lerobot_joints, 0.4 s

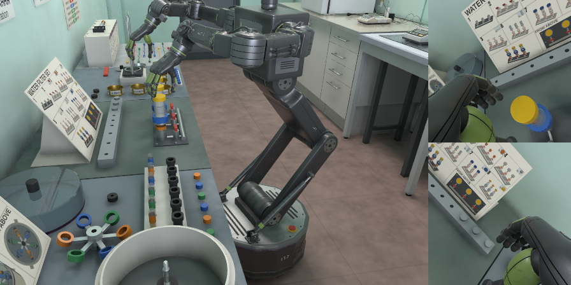R joints 105 82 -95 121 73 -69 43, 446 -353 1012, 0 0 -100, 100 -1 0, 61, tips 15 9 124, 21 85 126, 4 85 126, -12 85 122, -28 87 109. L joints 96 31 -91 114 59 -85 85, 481 54 988, -1 -1 -100, -100 1 1, 60, tips 15 -9 124, 21 -84 125, 4 -85 125, -12 -85 121, -27 -87 109. Torso joints 396. Base. Camera 822 1194 1409, -38 -80 -47, -90 43 1
{"right_j1.pos": 105.3, "right_j2.pos": 82.3, "right_j3.pos": -95.1, "right_j4.pos": 120.9, "right_j5.pos": 72.5, "right_j6.pos": -69.2, "right_j7.pos": 42.5, "right_grip.pos": 64, "right_thumb_x.pos": 14.7, "right_thumb_y.pos": 8.8, "right_thumb_z.pos": 124.2, "right_index_x.pos": 20.6, "right_index_y.pos": 85.0, "right_index_z.pos": 125.8, "right_middle_x.pos": 3.7, "right_middle_y.pos": 84.6, "right_middle_z.pos": 125.8, "right_ring_x.pos": -12.3, "right_ring_y.pos": 84.5, "right_ring_z.pos": 122.0, "right_little_x.pos": -28.0, "right_little_y.pos": 87.2, "right_little_z.pos": 109.5, "left_j1.pos": 96.1, "left_j2.pos": 30.6, "left_j3.pos": -90.9, "left_j4.pos": 114.0, "left_j5.pos": 59.2, "left_j6.pos": -85.1, "left_j7.pos": 84.8, "left_grip.pos": 63, "left_thumb_x.pos": 15.1, "left_thumb_y.pos": -9.0, "left_thumb_z.pos": 123.9, "left_index_x.pos": 21.1, "left_index_y.pos": -84.2, "left_index_z.pos": 125.3, "left_middle_x.pos": 3.7, "left_middle_y.pos": -84.7, "left_middle_z.pos": 125.0, "left_ring_x.pos": -12.3, "left_ring_y.pos": -84.8, "left_ring_z.pos": 121.4, "left_little_x.pos": -27.4, "left_little_y.pos": -86.9, "left_little_z.pos": 109.0, "t1.pos": 395.6, "forward.pos": 0.0, "left.pos": 0.0, "turn_left.pos": 0.0}

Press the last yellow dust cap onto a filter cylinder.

{"right_j1.pos": 105.3, "right_j2.pos": 82.3, "right_j3.pos": -95.0, "right_j4.pos": 120.8, "right_j5.pos": 72.7, "right_j6.pos": -69.1, "right_j7.pos": 42.3, "right_grip.pos": 63, "right_thumb_x.pos": 14.7, "right_thumb_y.pos": 8.8, "right_thumb_z.pos": 124.2, "right_index_x.pos": 20.5, "right_index_y.pos": 84.8, "right_index_z.pos": 125.8, "right_middle_x.pos": 3.8, "right_middle_y.pos": 84.4, "right_middle_z.pos": 125.8, "right_ring_x.pos": -12.2, "right_ring_y.pos": 84.7, "right_ring_z.pos": 122.0, "right_little_x.pos": -28.0, "right_little_y.pos": 87.4, "right_little_z.pos": 109.4, "left_j1.pos": 97.8, "left_j2.pos": 49.3, "left_j3.pos": -90.3, "left_j4.pos": 122.6, "left_j5.pos": 62.2, "left_j6.pos": -81.0, "left_j7.pos": 75.3, "left_grip.pos": 63, "left_thumb_x.pos": 14.9, "left_thumb_y.pos": -8.9, "left_thumb_z.pos": 123.7, "left_index_x.pos": 21.1, "left_index_y.pos": -84.0, "left_index_z.pos": 125.3, "left_middle_x.pos": 3.7, "left_middle_y.pos": -84.5, "left_middle_z.pos": 124.9, "left_ring_x.pos": -12.2, "left_ring_y.pos": -85.0, "left_ring_z.pos": 121.4, "left_little_x.pos": -27.3, "left_little_y.pos": -87.0, "left_little_z.pos": 108.9, "t1.pos": 395.0, "forward.pos": 0.0, "left.pos": 0.0, "turn_left.pos": 0.0}
